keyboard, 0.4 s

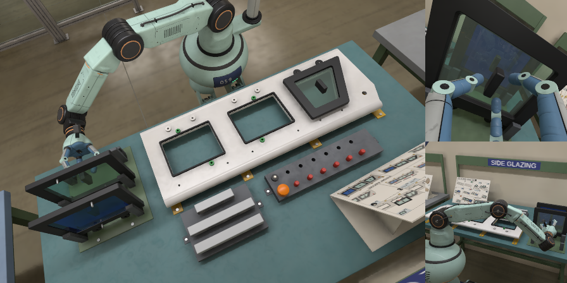R -498 732 297, 41 0 -91, -91 0 -41, 46, tips 0 -31 147, 27 15 147, -27 16 147. Base. Camera 866, -10 88 47, 99 11 0

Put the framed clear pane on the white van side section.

> d6 s13
